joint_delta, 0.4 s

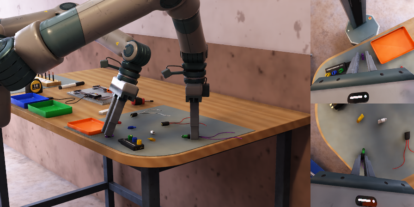R joints -50 138 24 103 116 -51 84, 586 -385 856, 0 0 -100, 75 66 0, 13. L joints 101 -13 -107 81 -54 82 -116, 409 -178 865, -38 15 -91, 37 93 0, 24. Torso joints 614. Camera -520 -1438 1333, 65 72 -24, 74 -67 -3

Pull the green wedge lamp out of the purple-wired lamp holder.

R500500500500500499500487 L580512515599347354526500 T499
